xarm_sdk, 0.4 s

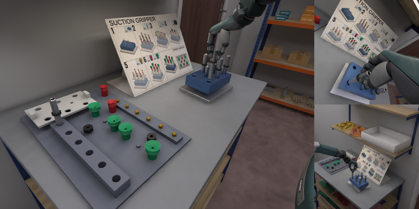R 522 -103 174, 0 0 -100, 97 -25 0, 8, tips 14 34 124, 24 57 125, 6 56 125. Base. Camera 224 507 365, 57 -62 -54, -71 -70 5
arm.set_servo_cartesian([521.8, -103.0, 173.9, -179.9, 0.0, 75.6])
arm.set_gripper_position(69)
arm.move_thumb(14.3, 33.8, 123.7)
arm.move_index(23.5, 57.3, 125.1)
arm.move_middle(5.8, 55.9, 125.4)
base.move(0.0, 0.0, 0.0)

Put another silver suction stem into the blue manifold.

arm.set_servo_cartesian([522.2, -103.5, 158.3, -180.9, 1.1, 77.1])
arm.set_gripper_position(0)
arm.move_thumb(14.1, 42.8, 120.9)
arm.move_index(22.7, 53.6, 124.2)
arm.move_middle(5.7, 51.1, 123.4)
